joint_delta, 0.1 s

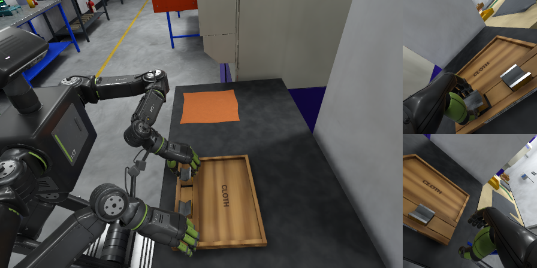R joints 83 78 -73 126 -115 76 -127, 439 -318 108, 1 0 -100, 100 -6 1, 60, tips 15 9 124, 21 85 126, 4 85 126, -13 85 121, -28 87 109. L joints 90 6 -91 105 47 -96 92, 459 -72 72, 11 6 -99, -99 7 -10, 34, tips 15 -18 125, 21 -67 125, 5 -68 125, -12 -67 122, -27 -88 110. Torso joints 363. Base. Camera 543 -610 709, -3 76 -65, 100 -3 -8

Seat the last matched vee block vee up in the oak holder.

R500500500500500500500500t500500500i500501500m500500500r500500500l499500500 L496493495496495492508485t499475494i499515495m500507498r500504499l500499500 B500500500
